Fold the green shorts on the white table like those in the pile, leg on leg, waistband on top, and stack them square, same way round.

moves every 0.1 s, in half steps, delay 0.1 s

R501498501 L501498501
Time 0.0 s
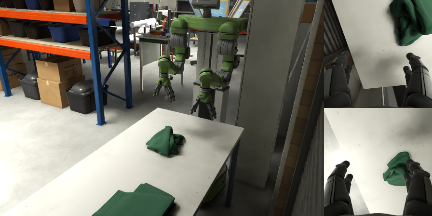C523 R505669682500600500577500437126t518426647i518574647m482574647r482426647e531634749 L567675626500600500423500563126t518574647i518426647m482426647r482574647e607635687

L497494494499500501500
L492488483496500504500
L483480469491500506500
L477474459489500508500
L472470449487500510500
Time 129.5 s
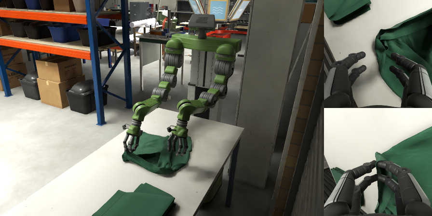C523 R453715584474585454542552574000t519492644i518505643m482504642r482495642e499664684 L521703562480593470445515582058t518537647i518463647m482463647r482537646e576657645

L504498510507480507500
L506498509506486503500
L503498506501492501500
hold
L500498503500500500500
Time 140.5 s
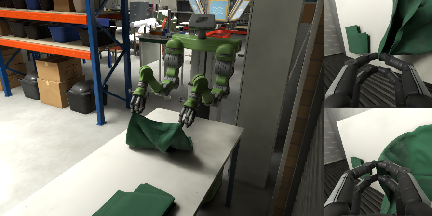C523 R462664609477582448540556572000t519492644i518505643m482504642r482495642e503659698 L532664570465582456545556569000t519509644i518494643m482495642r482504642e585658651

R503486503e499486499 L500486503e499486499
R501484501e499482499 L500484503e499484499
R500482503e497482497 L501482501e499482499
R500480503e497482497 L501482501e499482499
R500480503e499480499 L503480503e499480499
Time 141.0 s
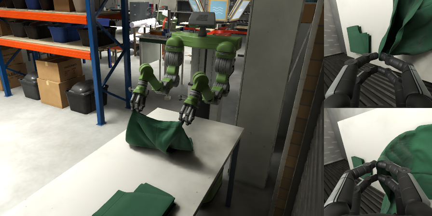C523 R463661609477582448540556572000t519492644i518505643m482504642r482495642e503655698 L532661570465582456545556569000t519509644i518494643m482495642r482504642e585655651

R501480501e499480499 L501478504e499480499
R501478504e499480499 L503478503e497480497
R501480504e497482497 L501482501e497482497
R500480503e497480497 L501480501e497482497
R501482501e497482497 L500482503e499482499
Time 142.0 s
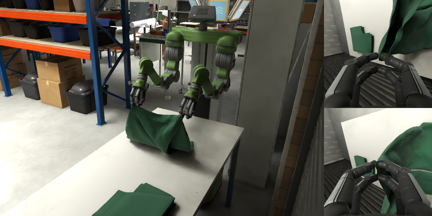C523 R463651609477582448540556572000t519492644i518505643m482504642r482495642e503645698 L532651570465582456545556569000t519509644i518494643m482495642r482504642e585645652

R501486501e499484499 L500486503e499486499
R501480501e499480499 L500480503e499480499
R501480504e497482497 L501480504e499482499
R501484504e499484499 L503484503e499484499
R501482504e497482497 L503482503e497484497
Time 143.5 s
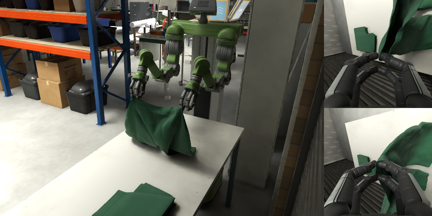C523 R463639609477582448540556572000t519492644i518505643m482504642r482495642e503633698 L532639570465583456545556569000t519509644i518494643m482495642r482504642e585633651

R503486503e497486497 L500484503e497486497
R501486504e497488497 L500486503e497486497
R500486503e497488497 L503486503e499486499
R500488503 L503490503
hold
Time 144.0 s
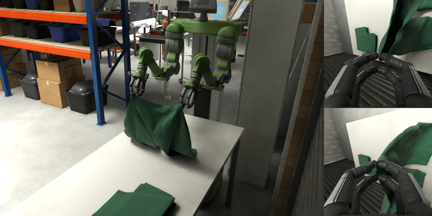C523 R463636609477582448540556572000t519492644i518505643m482504642r482495642e503630698 L532636570465583456545556569000t519509644i518494643m482495642r482504642e585630651

hold
R501498501
hold
hold
R500490503499500501500 L500490500497500500500
R499482501496500501500 L499480499496500501500
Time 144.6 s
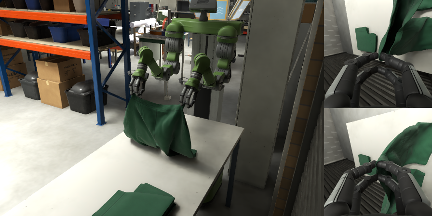C523 R463635609477582448540556572000t519492644i518505643m482504642r482495642e503630698 L532635570465582456545556569000t519509644i518494643m482495642r482504642e585629652

R494472500491500503500 L497472497493500504500
R492466497490500504500 L497466497491498506500
R492460497489500505500 L497460494490498507500
R493458496489500505500 L496458493489498508500
R490458496489500505500 L497458491489498508500
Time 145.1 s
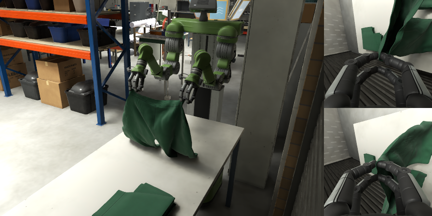C523 R461627607474577442538563568000t519492644i518505643m482504642r482495642e502629697 L531627567462578450542563566000t519509644i518494643m482495642r482504642e585628651

R490458496489500505500 L497458491490498507500
R490458496489500505500 L496456493490498507500
R493458496487500504500 L496458493489498508500
R490458496487500504500 L496456493489498508500
R490458496487500507500 L497458491489498508500
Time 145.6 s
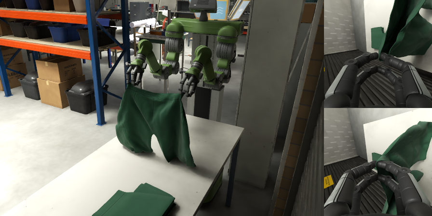C523 R458617605471570434535571561000t519492644i518505643m482504642r482495642e501627696 L530617564458570442536572560000t519509644i518494643m482495642r482504642e584626650

R490458496487500507500 L496456493489500508500
R492458497489500505500 L497458494490500507500
R492458497489500505500 L497460494490498507500
R494462497490500504500 L497464494491498508500
R496470499491500503500 L497470494493498507500i500532478
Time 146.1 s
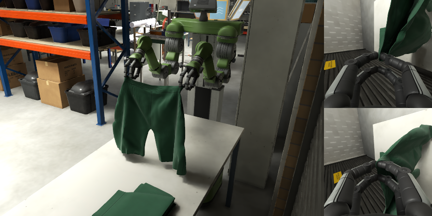C523 R455606603468561428531579553000t519492644i518505643m482504642r482495642e499625695 L528606562455561436530579554000t519509644i518494643m482495642r482504642e583624648

R496478499493500504500 L500478497494498503500
R499488501 L500488500496500501500
R500494503
hold
hold
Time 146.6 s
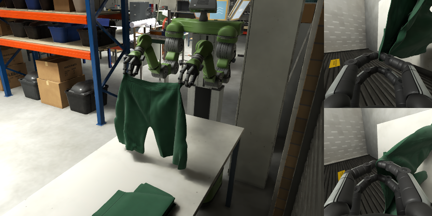C523 R454603602467558426530581550000t519492644i518505643m482504642r482495642e498624694 L528603561453558433528581551000t519509644i518494643m482495642r482504642e583623647

hold
hold
hold
R503498503
hold
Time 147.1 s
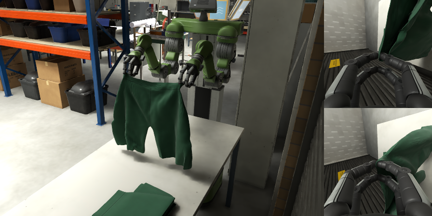C523 R454603602467558426530581550000t519492644i518505643m482504642r482495642e498624694 L528603561453558433528581551000t519509644i518494643m482495642r482504642e583623647

hold
R501496504
hold
hold
hold
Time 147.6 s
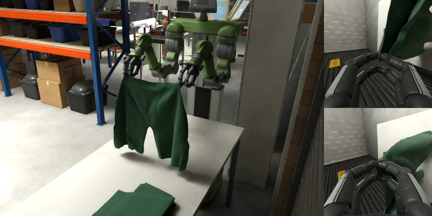C523 R454603602467558426530581550000t519492644i518505643m482504642r482495642e498624694 L528603561453558433528581551000t519509644i518494643m482495642r482504642e583623647

hold
R503498503
hold
hold
hold
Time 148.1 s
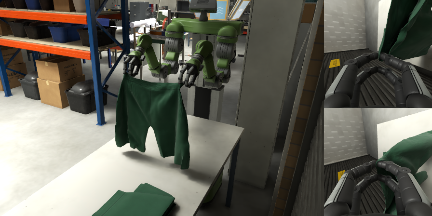C523 R454603602467558426530581550000t519492644i518505643m482504642r482495642e498624694 L528603561453558433528581551000t519509644i518494643m482495642r482504642e583623647

hold
hold
hold
hold
hold
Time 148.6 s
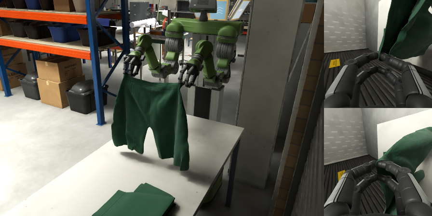C523 R454603602467558426530581550000t519492644i518505643m482504642r482495642e498624694 L528603561453558433528581551000t519509644i518494643m482495642r482504642e583623647

hold
hold
hold
hold
hold
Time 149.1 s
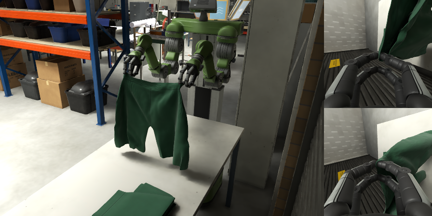C523 R454603602467558426530581550000t519492644i518505643m482504642r482495642e498624694 L528603561453558433528581551000t519509644i518494643m482495642r482504642e583623647

hold
hold
hold
hold
hold
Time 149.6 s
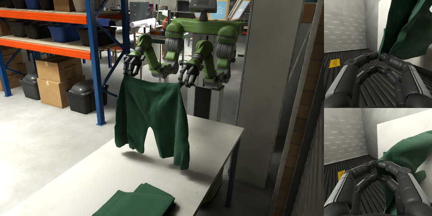C523 R454603602467558426530581550000t519492644i518505643m482504642r482495642e498624694 L528603561453558433528581551000t519509644i518494643m482495642r482504642e583623647

hold
hold
hold
hold
hold
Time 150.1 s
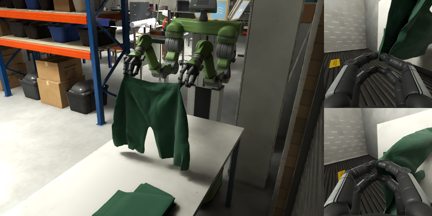C523 R454603602467558426530581550000t519492644i518505643m482504642r482495642e498624694 L528603561453558433528581551000t519509644i518494643m482495642r482504642e583623647

hold
hold
hold
hold
hold
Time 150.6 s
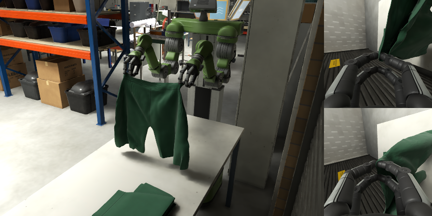C523 R454603602467558426530581550000t519492644i518505643m482504642r482495642e498624694 L528603561453558433528581551000t519509644i518494643m482495642r482504642e583623647

hold
hold
hold
hold
hold
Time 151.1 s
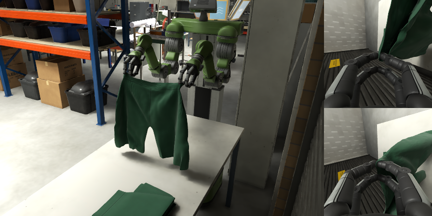C523 R454603602467558426530581550000t519492644i518505643m482504642r482495642e498624694 L528603561453558433528581551000t519509644i518494643m482495642r482504642e583623647

hold
hold
hold
hold
hold
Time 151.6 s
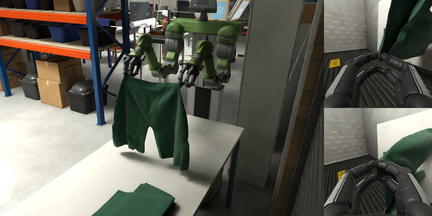C523 R454603602467558426530581550000t519492644i518505643m482504642r482495642e498624694 L528603561453558433528581551000t519509644i518494643m482495642r482504642e583623647

hold
hold
hold
hold
hold
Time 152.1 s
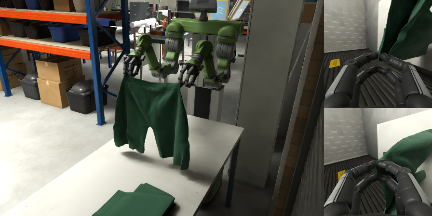C523 R454603602467558426530581550000t519492644i518505643m482504642r482495642e498624694 L528603561453558433528581551000t519509644i518494643m482495642r482504642e583623647

hold
hold
hold
hold
hold
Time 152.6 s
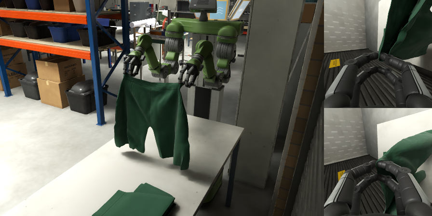C523 R454603602467558426530581550000t519492644i518505643m482504642r482495642e498624694 L528603561453558433528581551000t519509644i518494643m482495642r482504642e583623647

hold
hold
hold
hold
hold
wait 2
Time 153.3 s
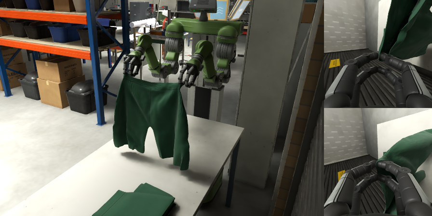C523 R454603602467558426530581550000t519492644i518505643m482504642r482495642e498624694 L528603561453558433528581551000t519509644i518494643m482495642r482504642e583623647

hold
hold
hold
hold
hold
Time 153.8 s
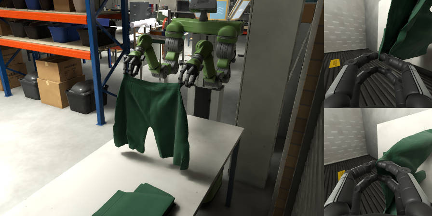C523 R454603602467558426530581550000t519492644i518505643m482504642r482495642e498624694 L528603561453558433528581551000t519509644i518494643m482495642r482504642e583623647

hold
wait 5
R500498503 L501498501
R496506493 L499506493
R492516483501500499500 L496516482503500500500
R489528477 L495526474
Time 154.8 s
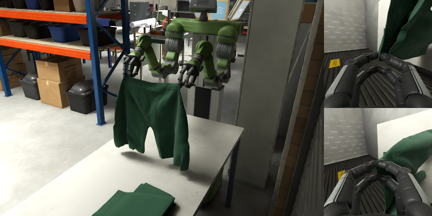C523 R454604601467558426530581550000t519492644i518505643m482504642r482495642e498624694 L528604559453558433528581551000t519509644i518494643m482495642r482504642e583623647

R489536477503500500500 L496534473501500499500
R495538489504500499500 L499538484503500497500
R503534503 L506536500
R512532524503500497500 L515532521503500497500
R522530543504500499500 L525530540503500497500
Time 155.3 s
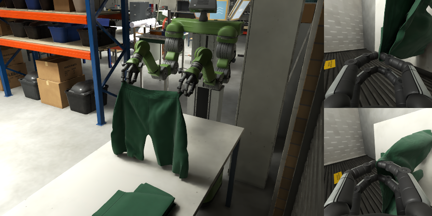C523 R452614597468561428531579553000t519492644i518505643m482504642r482495642e498627693 L527614555455561435530579554000t519509644i518494643m482495642r482504642e583626646

R526528553504500499500 L530526551503500497500
R529528556 L532528553504500499500
R526528553504500499500e511518520 L529528550504500499500e517530529
R523528547506500497500e518520533 L528528546506500497500e517526529
R523530544506500497500e519518534 L525528543504500496500e517522529
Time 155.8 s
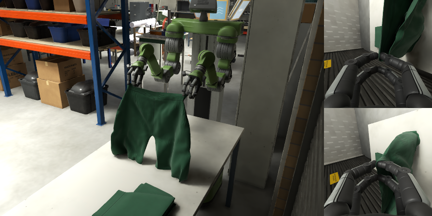C523 R459621611469564430532576556000t519492644i518505643m482504642r482495642e502635702 L535621567456564437531577556000t519509644i518494643m482495642r482504642e588634655

R523528544504500499500e519518534 L523526544504500496500e517518531
R526528547506500497500e518522533 L526528547506500497500e518520533
R526524547506500497500e517518531 L526524547506500497500e518518533
R526526547506500497500 L526526547504500496500
R526528544506500497500 L525526546504500496500
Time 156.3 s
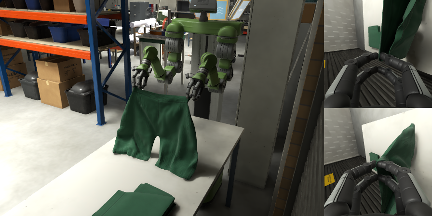C523 R465629622471568433534573559000t519492644i518505643m482504642r482495642e508641711 L541629579458568440533574559000t519509644i518494643m482495642r482504642e593640664

R525528543506500497500 L525528543506500497500
R523530544507500499500 L525530543507500496500
R522530543509500497500 L525530543507500496500t500476486
R523530544509500497500 L525532543507500496500
R525530543507500496500 L525530543507500496500
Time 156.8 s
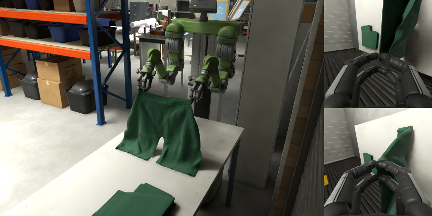C523 R471637633472572437536569563000t519492644i518505643m482504642r482495642e513646721 L547637590460572443536570562000t519509644i518494643m482495642r482504642e598644674

R525532543507500496500 L523532544509500494500
R523532541509500497500 L522532543507500493500
R523534541509500497500 L523532541506500494500
R523534541509500497500 L523534541507500496500
R523534541507500496500 L523534541507500496500
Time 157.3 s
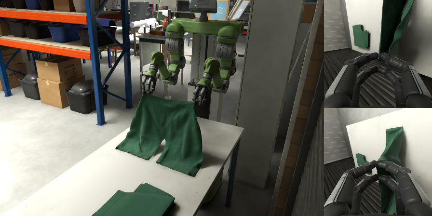C523 R478646644474577441537564567000t519492644i518505643m482504642r482495642e518649731 L553646600464577447539564566000t519509644i518494643m482495642r482504642e604648684

R522534540507500496500 L522534540507500496500
R522534540510500496500 L522534540509500494500
R522534540510500496500 L522536540509500494500
R521536538509500497500 L523536539507500496500
R521538538507500496500 L523536539507500496500
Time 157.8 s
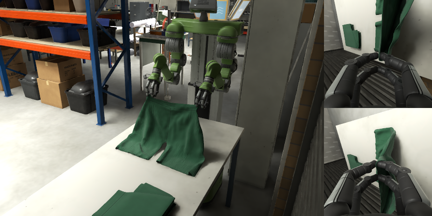C523 R483655654477582447539558572000t519492644i518505643m482504642r482495642e523652741 L559655611467581452541558570000t519509644i518494643m482495642r482504642e609650694

R522536540507500496500 L523536539509500494500
R521538538509500497500 L521538538507500493500
R519538537509500497500 L519538537506500494500
R521540536509500497500 L521540536507500496500
R521540536507500496500 L521540536507500496500
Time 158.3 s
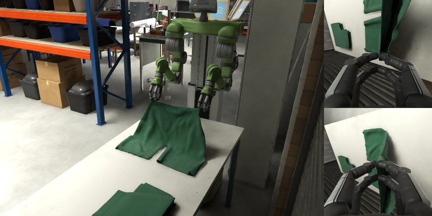C523 R489666664479586453541552575000t519492644i518505643m482504642r482495642e527654751 L564666620471586457544552574000t519509644i518494643m482495642r482504642e615651704

R521542536510500496500 L521540536509500494500
R519540537510500496500 L521540536509502494500
R519540534509500497500 L519540534507500496500
R519542534507500496500 L519542534507500496500
R519542534507500496500 L519542534506500494500
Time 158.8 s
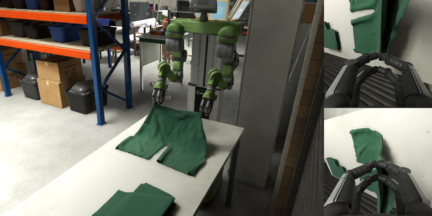C523 R494677673482590459543544579000t519492644i518505643m482504642r482495642e531655761 L570677630474589463546545577000t519509644i518494643m482495642r482504642e620651713

R519542534507500496500 L521542533506500494500
R519542534509500497500 L519542534507500496500
R519542534507500499500 L519542534507500496500
R518542533506500497500 L519544534507500496500
R518544533507500496500 L518544533506500494500
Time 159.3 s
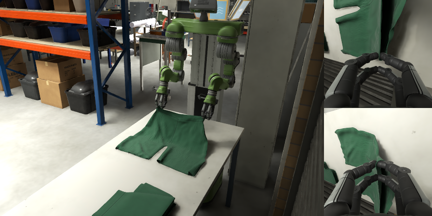C523 R499688682484592465544538581000t519492644i518505643m482504642r482495642e534655771 L575688639478592468548538579000t519509644i518494643m482495642r482504642e625651722

R518544533507500496500 L518542533504500496500
R518544533506500497500 L518544533506500497500
R518544533507500499500 L519546531507500496500
R517544529506500497500 L518546530507500496500
R515546527506500497500 L515546527504500496500
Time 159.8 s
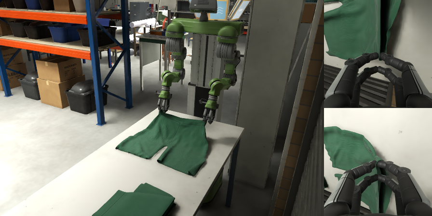C523 R504700690487595471545532583000t519492644i518505643m482504642r482495642e537654779 L580700647482595473549532581000t519509644i518494643m482495642r482504642e630649729

R515548527 L514546526503500497500
R514548526 L515548524
R512550524501500499500 L515550524
R512548521 L512548521
R511544520 L510544519
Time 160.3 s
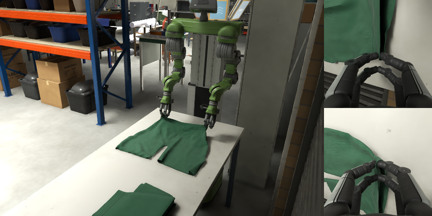C523 R508713697488595473545530584000t519492644i518505643m482504642r482495642e538653787 L584713654483595475549530582000t519509644i518494643m482495642r482504642e634648734

R508536514 L508536514
R505526511 L506526509
R503514506 L503514506
Re500520503 Le501534504
Le499534504
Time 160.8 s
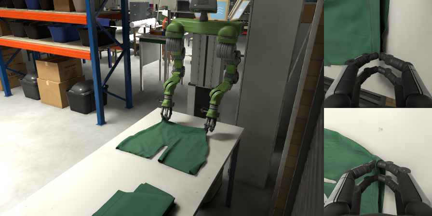C523 R509720700488595473545530584000t519492644i518505643m482504642r482495642e538652790 L585720657483595475549530582000t519509644i518494643m482495642r482504642e635648736

Le499534504
Le499534504
Le499534504
Le499534504
R499502499 L500502497
R499502496 L499502496
Le497536503
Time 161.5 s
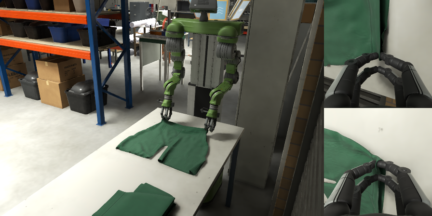C523 R509720700488595473545530584000t519492644i518505643m482504642r482495642e538655790 L585720656483595475549530582000t519509644i518494643m482495642r482504642e635648736

Le497534503
Le499534504
Le499534504
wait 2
R499500499
R497500497 L499500496 B499500500
R496500493 L499500493 B497500500
R496500490 L496500490 B495499500
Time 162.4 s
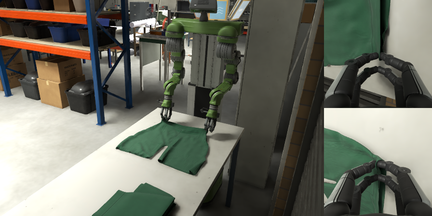C523 R509720699488595473545530584000t519492644i518505643m482504642r482495642e538655790 L585720656483595475549530582000t519509644i518494643m482495642r482504642e635648736

R496500487 L496500487 B493499500
R495498486 L493498484 B491498500
R492498483 L492498483 B490498500
R492500480 L492498480 B489498500
R489500477 L490500476 B487499500
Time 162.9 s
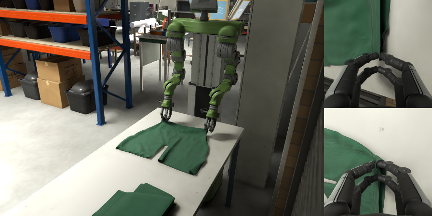C523 R509720699488595473545530584000t519492644i518505643m482504642r482495642e538657790 L585720656483595475549530582000t519509644i518494643m482495642r482504642e634650737

R489498474 L491500473 B486498500
R491498473 L491500473 B485498500
R489500472 L489498472 B485497500
R488500470 L488500470 B484498500
R486500469 L488500470 B484497500
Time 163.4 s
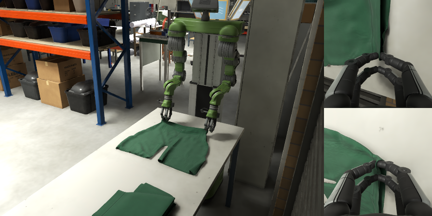C523 R509720699488596473545529584000t519492644i518505643m482504642r482495642e540661789 L585720656483595475549530582000t519509644i518494643m482495642r482504642e632654739

R486500469 L486500469 B483497500
R488498470 L488498467 B483497500
R488498470 L489498469 B483498500
R489498472 L489498472 B484498500
R488500470 L489500472 B484498500
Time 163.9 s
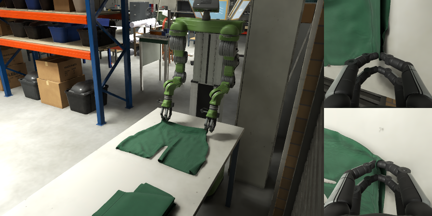C523 R509720699488596473545529584000t519492644i518505643m482504642r482495642e541664789 L585720656483595475549530582000t519509644i518494643m482495642r482504642e631657740

R489500472 L489500472 B485498500
R489500474 L491498473 B486498500
R490498476 L490498476 B487498500
R490500479 L490500479 B488498500
R492498483 L492500483 B490498500
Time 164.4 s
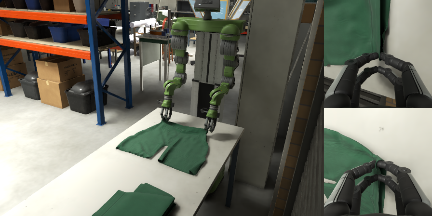C523 R509720699488596473545530584000t519492644i518505643m482504642r482495642e541666789 L585720656483595475549530582000t519509644i518494643m482495642r482504642e630660740

R495500486 L495500486 B491498500
R495500486 L495500486 B492499500
R496500490 L496498490 B494499500
R497498494 L499498493 B496500500
hold
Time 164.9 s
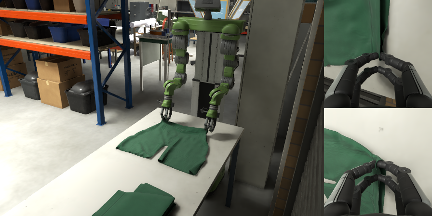C523 R509720699488596473545530584000t519492644i518505643m482504642r482495642e542667789 L585720656483595475549530582000t519509644i518494643m482495642r482504642e630661741

hold
R500500500 L500500500
hold
hold
hold
